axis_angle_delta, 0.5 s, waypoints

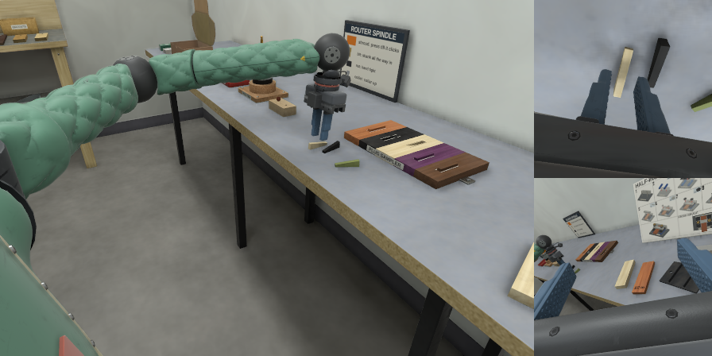R 537 -501 1115, 82 57 -7, 53 -80 -28, 110. L 802 389 859, -10 0 -100, -1 -100 0, 26. Base. Camera 203 -282 1245, 46 73 -51, 84 -54 -1

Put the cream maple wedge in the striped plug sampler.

right position: 0.0 0.0 0.0; rotation: -0.03 1.00 0.02 0.1
left position: 0.0 0.0 -1.9; rotation: 0.08 0.07 -0.99 0.5
base: 0.0 0.0 0.0
